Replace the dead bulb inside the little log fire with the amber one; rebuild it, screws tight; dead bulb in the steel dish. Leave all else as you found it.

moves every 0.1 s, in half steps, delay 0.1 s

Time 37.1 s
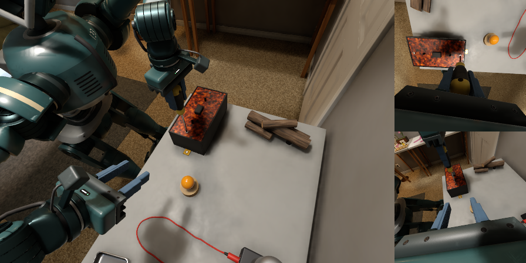C556 R458591291539557572588501452046e364577248 L477595341500600500461500408033e468538416

L501502498500376500500
L501502498502378501500e473470491
L501502498500376500500
L501502498501378498500
L501502498501386498500
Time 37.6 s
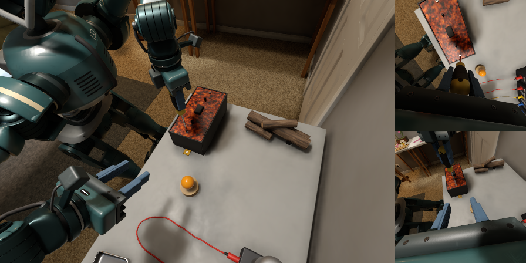C556 R458591291539557572588501452046e364577248 L477595341500600500567500426033e462531414

L501502498500428500500
L500502500500470500500
hold
hold
L501494498
L501488498500510500500
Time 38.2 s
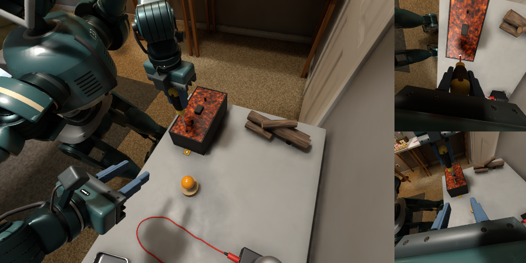C556 R458591291539557572588501452046e364577248 L477595340500600500587500451033e459528412

L500488500500550500500
L497494501500596500500
L499500502500618500500
L499500502500622500500
L500500500499622502500
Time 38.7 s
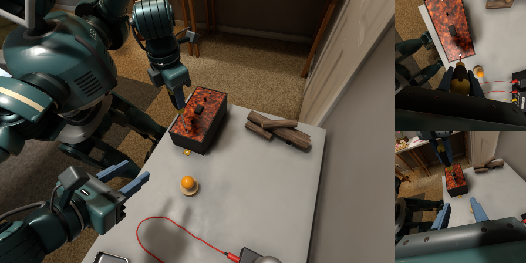C556 R458591291539557572588501452046e364577248 L477594341500600500526500403033e465534414

L500500500499622502500e520524506
L501500503500622500500
L499498502500622500500
L499500502500622500500
L502500501499622502500
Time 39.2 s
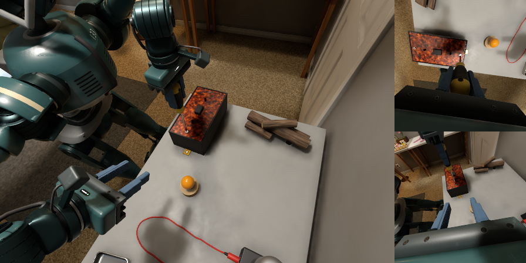C556 R458591291539557572588501452046e364577248 L477594341500600500424500435033e470541415

L502500501499622502500
L502500501499624502500
L502500501500622500500
L502500501500624500500e508518497
L501500498500624500500
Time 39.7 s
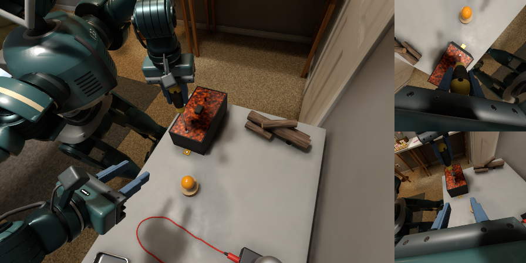C556 R458591291539557572588501452046e364577248 L477594341500600500404500528033e474548416

L501500498499622502500
L501500498499624502500
L501500498500624500500
L499500497500624500500
L499500497500622500500
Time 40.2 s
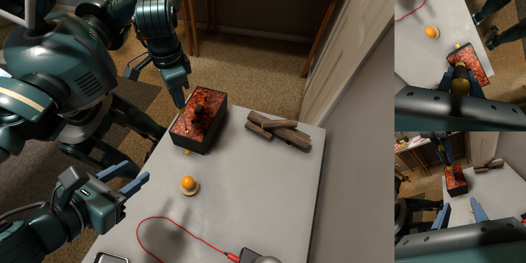C556 R458591291539557572588501452046e364577248 L477594341500600500484500599033e476553414

L501500498499624502500e504512497
L500502500500614500500
L498508499500574500500
L498512499500520500500
L500508500500456500500
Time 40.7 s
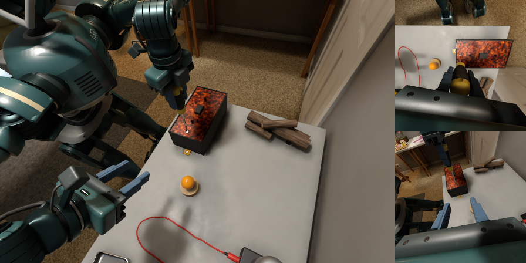C556 R458591291539557572588501452046e364577248 L477595340500600500565500576033e477556414

L502504501500406500500
L501502503500380500500
L501502503500376500500
L499504502501376498500
L499504502503376499500
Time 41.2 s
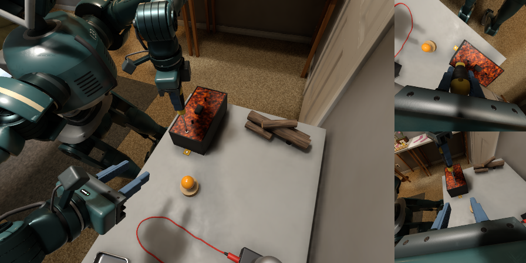C556 R458591291539557572588501452046e364577248 L477595341500600500471500596033e476553415

L499504502501376498500e491476504
L499504502500378500500
L499502502500376500500
L497502501502378501500
L497502501502376501500
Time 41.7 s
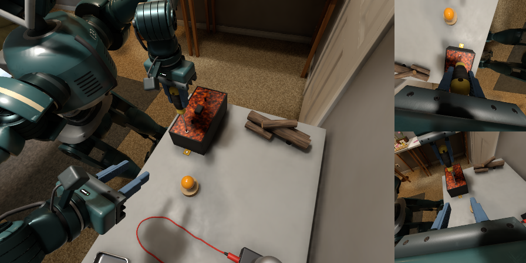C556 R458591291539557572588501452046e364577248 L477595341500600500404500527033e474548416

L497502501503376499500e485470499
L498502499502376501500
L498502499500378500500
L498502499501378498500
L499502497503378499500
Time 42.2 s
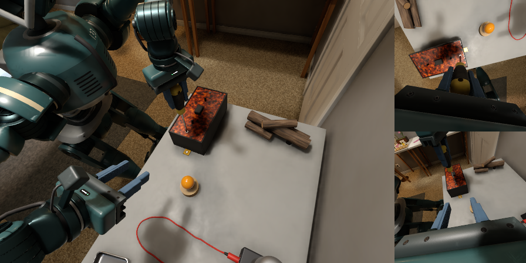C556 R458591291539557572588501452046e364577248 L477595341500600500433500425033e470540416

L499502497502376501500e477472493
L499502497500376500500
L499502497500376500500
L501502498500376500500
L501502498500378500500
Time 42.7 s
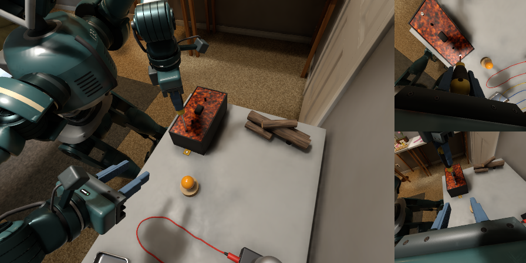C556 R458591291539557572588501452046e364577248 L477595340500600500538500408033e464533414

L501502498500386500500
L501502498500426500500
L501502498500470500500
hold
hold
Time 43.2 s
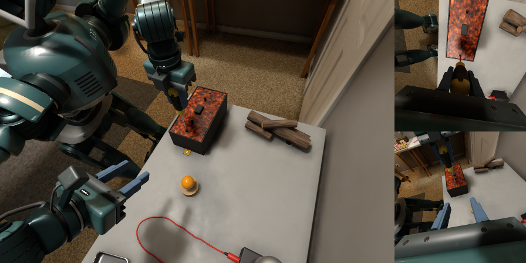C556 R458591291539557572588501452046e364577248 L477595340500600500588500452033e460530413

L500494500
L500488500500510500500
L500488500500552500500
L498494499500596500500
L499500502500620500500e524522510
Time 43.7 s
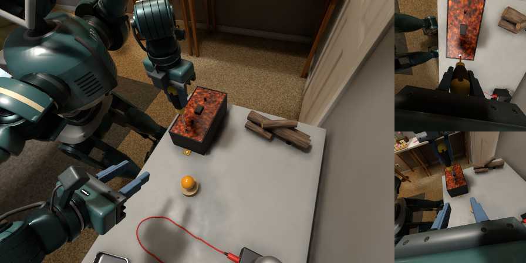C556 R458591291539557572588501452046e364577248 L477593340500600500566500425032e463532414

L499500502499624502500
L499500502499624502500
L499500502500622500500
L499500502498624499500
L501500503499622502500
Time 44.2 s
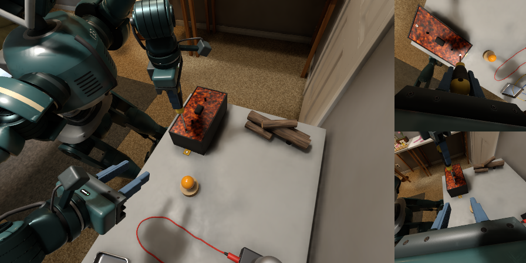C556 R458591291539557572588501452046e364577248 L476593341500600500471500404032e469539415

L502500501499622502500e514524503
L502500501500622500500
L502500501500622500500
L502500501500624500500
L503500499499624502500
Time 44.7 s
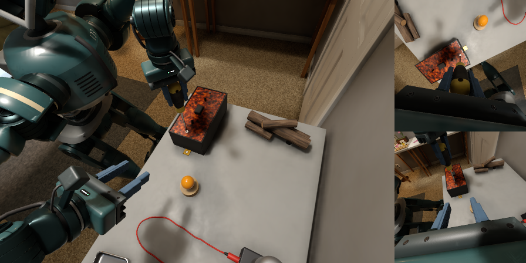C556 R458591291539557572588501452046e364578248 L477594341500600500401500484032e473546416

L500500500499622502500
L501500498500622500500
L501500498500624500500e506516497
L501500498500622500500
L501500498499624502500
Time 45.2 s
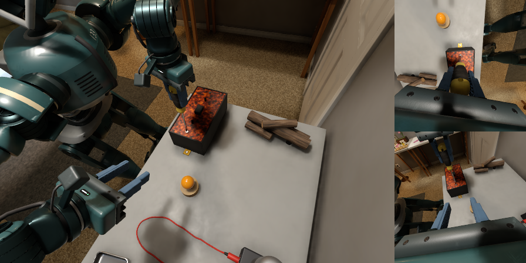C556 R458591291539557572588501452046e364577248 L477594341500600500442500582032e475551415

L501500498500624500500
L501500498500624500500
L499500497500624500500
L499502497500614500500
L498506499500574500500
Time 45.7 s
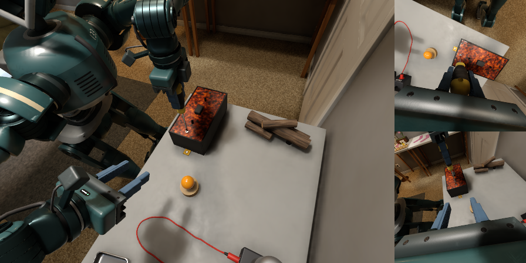C556 R458591291539557572588501452046e364577248 L478594340500600500556500583032e477557414

L499512502500522500500
L501510503500456500500
L502506501500404500500e496484503
L502504501500380500500
L499504502500378500500
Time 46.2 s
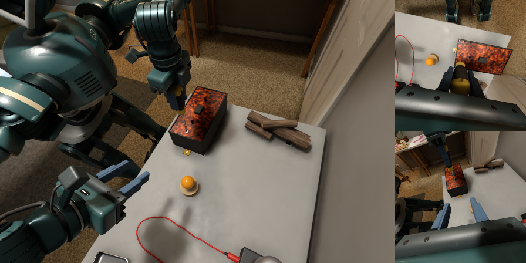C556 R458591291539557572588501452046e364577248 L477595341500600500526500596033e476555414

L499504502501376498500
L499504502503376499500
L499504502500376500500
L499504502500376500500e491476504
L499504502500374500500
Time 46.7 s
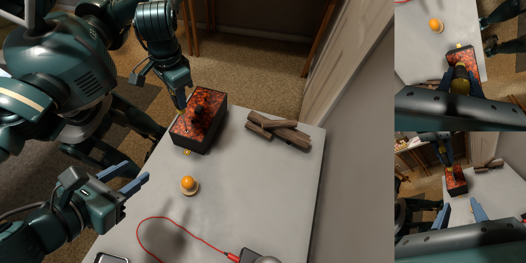C556 R458591291539557572588501452046e364577248 L477595341500600500418500557032e475550416

L497504501502376501500
L497504501503378499500
L497504501503376499500
L498504499500376500500
L498504499500374500500
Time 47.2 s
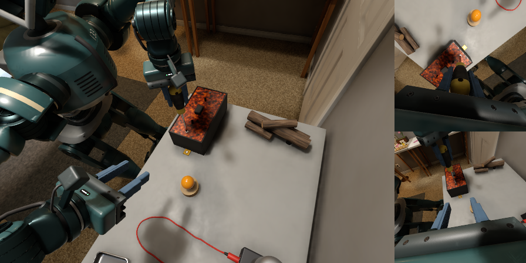C556 R458591291539557572588501452046e364577248 L477595341500600500408500462032e472544416

L496504498502376501500e482470495
L497504496502374501500
L499502497502374501500
L499502497500376500500
L499502497500376500500
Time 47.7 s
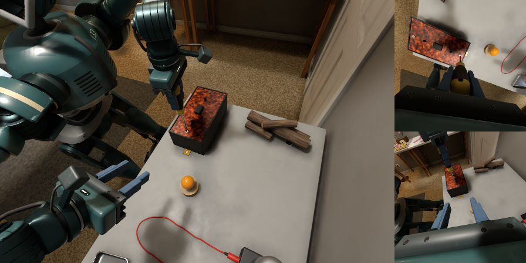C556 R458591291539557572588501452046e364577248 L477595341500600500506500400032e467537415

L499502497501378498500
L501502498500378500500e472468490
L501502498500386500500
L501502498500426500500
hold
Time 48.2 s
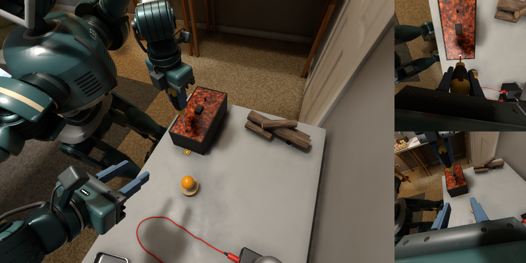C556 R458591291539557572588501452046e364577248 L477595340500600500585500447032e461530413

hold
hold
L502494501
L502488501500510500500
L502488501500550500500
L500496500500594500500
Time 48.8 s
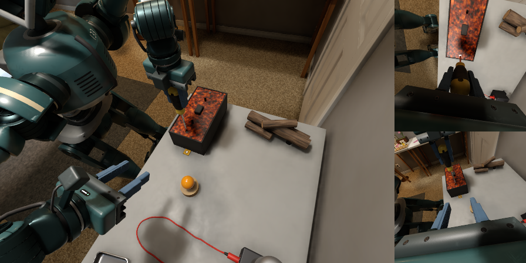C556 R458591291539557572588501452046e364577248 L477593340500600500584500445032e462531413

L497500501499618502500
L497500501499622502500
L499498502500622500500
L499500502500622500500
L499500502500622500500
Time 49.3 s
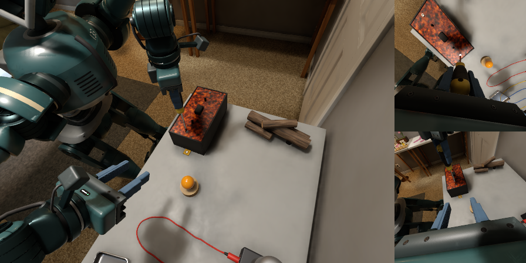C556 R458591291539557572588501452046e364577248 L477593341500600500494500400032e468538415

L502500501499624502500
L502500501499624502500e514522503
L502500501499622502500
L500500500500624500500
L502500501500622500500
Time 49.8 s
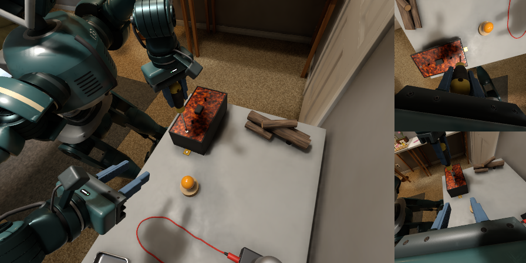C556 R458591291539557572588501452046e364577248 L477593341500600500407500463032e472545415

L500500500499624502500
L500500500499624502500
L502500501500622500500
L501500498500624500500
L501500498499624502500e505514498
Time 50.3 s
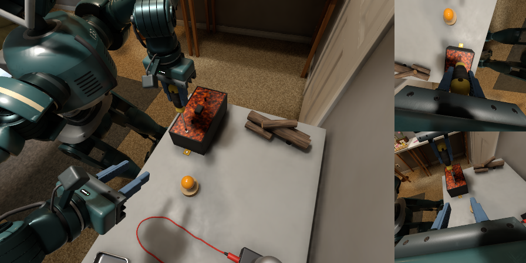C556 R458591291539557572588501452046e364577248 L477593341500600500426500567032e475551415

L501500498499624502500
L501500498500624500500
L499500497500622500500
L499500497500624500500
L500502500500614500500e499498502
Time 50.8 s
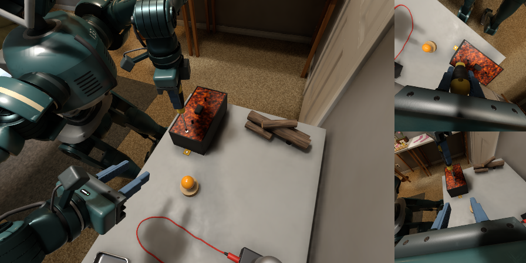C556 R458591291539557572588501452046e364577248 L477593340500600500528500596032e477556414

L500508500500574500500
L500510500500522500500
L499510502500460500500e498492504
L501504503500414500500e495482506
L501502503500392500500
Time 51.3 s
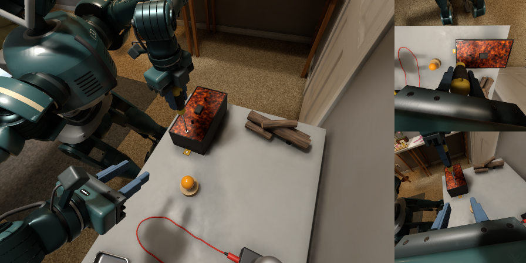C556 R458591291539557572588501452046e364577248 L477595341500600500549500587033e476553415

L500502500500390500500
L500502500500390500500
L499502502500390500500
L499502502500390500500
L499502502500388500500e490476502
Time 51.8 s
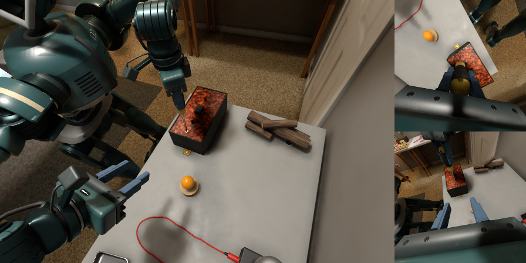C556 R458591291539557572588501452046e364577248 L477595341500600500444501583032e474549416

L498502499502390501500
L498502499502390501500
L497502501501390498500
L497502501501390498500
L498502499500390500500
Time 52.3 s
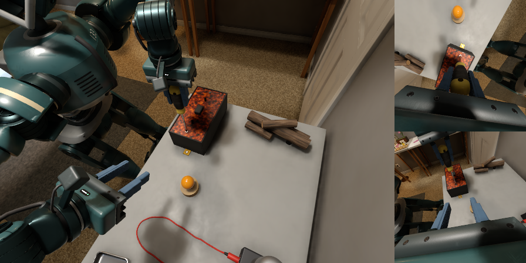C556 R458591291539557572588501452046e364577248 L477595341500600500400500508032e471543416

L498502499500390500500
L498502499500390500500
L498502499500398500500
L500502500500434500500
hold
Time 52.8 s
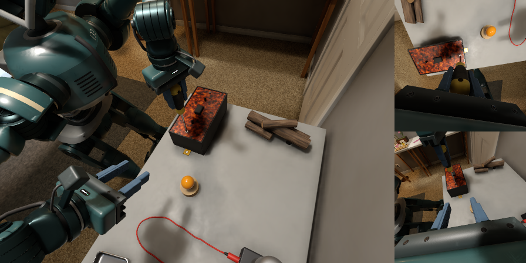C556 R458591291539557572588501452046e364577248 L477595341500600500435500424032e468538416

hold
hold
L500500500502494501500
L500498500502486501500
L500494500500482500500
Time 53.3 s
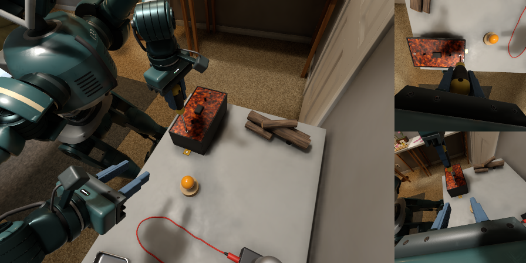C556 R458591291539557572588501452046e364577248 L477595341500600500445500416032e468538415

L500488500500482500500
L500480500500488500500
L499474502500504500500
L505472512500548500500
L512474524500590500500
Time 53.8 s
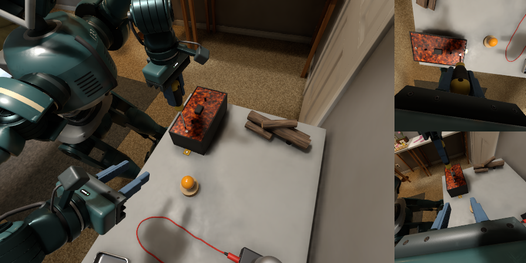C556 R458591291539557572588501452046e364577248 L477589342500600500433500426032e467537416

L519480537499610502500
L524486549499616502500
L529490558499614502500
L532492564500614500500e522520558
L533496567500614500500e518520561
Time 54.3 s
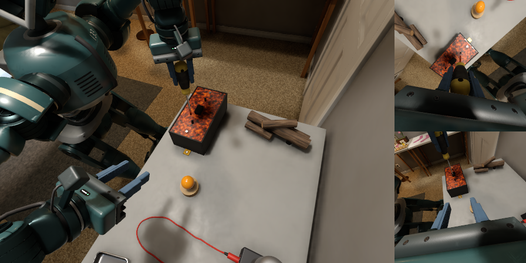C556 R458591291539557572588501452046e364577248 L484586355500600500401500510032e474543429

L534498569500616500500
L535502572500616500500
L535502572500616500500
L533506567502614501500e505526555
L531508561502614501500e497508550
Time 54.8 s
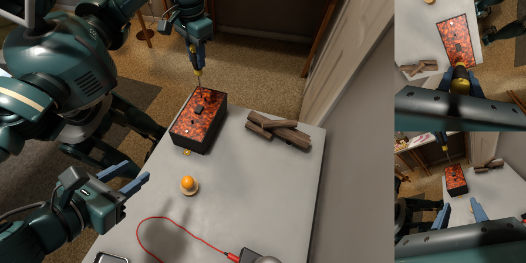C556 R458591291539557572588501452046e364577248 L493587375501600500469500595032e477550445

L528514555501616503500e496510547
L524516549499616502500
L518522539500614500500e499516533
L513522527500608500500e498510526
L505516512500570500500
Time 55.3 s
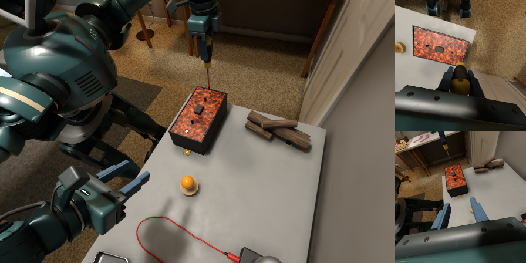C556 R458591291539557572588501452046e364577248 L498592386500600500563500578032e477554455

L501506503500526500500
hold
L500498500
hold
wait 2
L499508497
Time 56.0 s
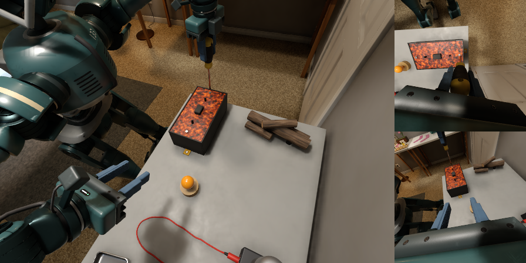C556 R458591291539557572588501452046e364577248 L499592386500600500566500575032e477555456

L498514495
L498514495
hold
L498508499
L500512500
